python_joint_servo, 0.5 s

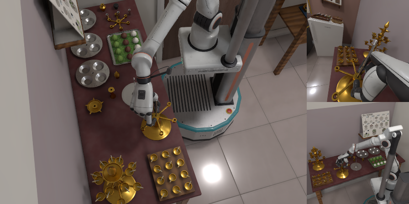R joints -43 15 112 46 43 -74, 364 494 116, -29 13 -95, 35 94 2, 12, tips 25 42 154, 25 88 157, 9 64 89, -14 60 80, -31 60 72. Torso joints 453. Base. Camera 413 1077 1358, -3 -47 -88, -100 7 0
arm.servo_j([-0.752, 0.263, 1.961, 0.803, 0.744, -1.298])
arm.gripper.move(0.012)
arm.move_thumb(0.025, 0.042, 0.154)
arm.move_index(0.025, 0.088, 0.157)
arm.move_middle(0.009, 0.064, 0.089)
arm.move_ring(-0.014, 0.060, 0.080)
arm.move_little(-0.031, 0.060, 0.072)
torso.move(0.453)
base.move(0.000, 0.000, 0.000)

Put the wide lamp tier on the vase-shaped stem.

arm.servo_j([-0.752, 0.271, 1.967, 0.825, 0.731, -1.317])
arm.gripper.move(0.016)
arm.move_thumb(0.024, 0.039, 0.154)
arm.move_index(0.025, 0.090, 0.157)
arm.move_middle(0.009, 0.063, 0.090)
arm.move_ring(-0.015, 0.060, 0.080)
